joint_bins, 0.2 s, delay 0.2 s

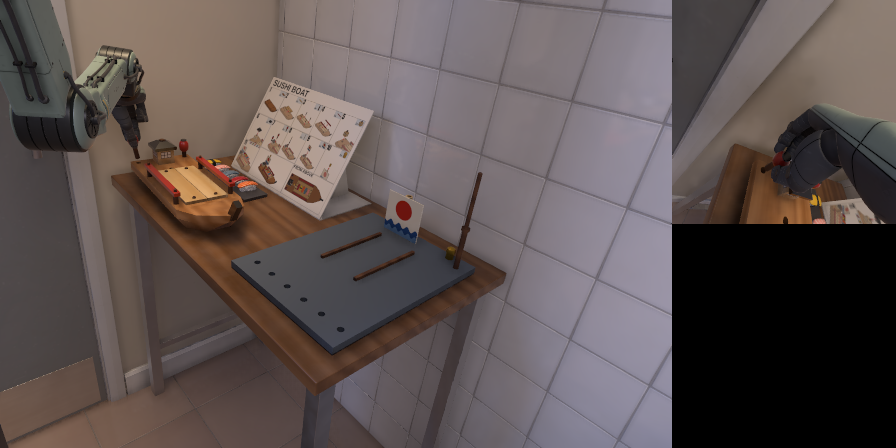R joints -76 16 84 5 -55 -18, 209 627 963, 14 14 -98, -1 99 14, 19, tips 19 36 149, 31 74 150, 8 74 150, -13 51 70. Torso joints 820. Base. Camera 230 -644 1372, 38 80 -46, 92 -37 10

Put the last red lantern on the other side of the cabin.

128 129 123 129 132 127 10 128 128 128 128 128 128 128 128 128 128 128 128 128 128 128 128
